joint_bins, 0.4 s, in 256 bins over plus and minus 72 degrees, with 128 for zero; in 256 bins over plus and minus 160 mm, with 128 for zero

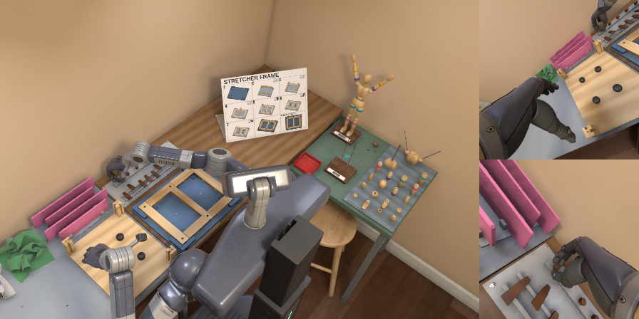R joints 2 75 -70 36 58 -53 12, 716 -8 21, 0 0 -100, 93 37 0, 12, tips 15 33 124, 23 60 126, 7 61 125, -10 40 66, -21 39 59. L joints -99 -66 140 129 76 -112 27, 348 322 202, 0 0 -100, -100 0 0, 96, tips 15 12 123, 21 -106 124, 4 -106 125, -13 -107 122, -28 -104 102. Torso joints 501. Base. Camera -335 659 1571, 37 -54 -76, -76 -64 9

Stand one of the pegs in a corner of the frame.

128 128 128 128 128 128 128 0 128 130 128 128 126 127 128 127 128 128 128 128 128 128 128 128 128 128 128 128 128 128 255 128 128 128 128 128 128 128 128 128 128 128 128 128 128 128 128 128 128 128
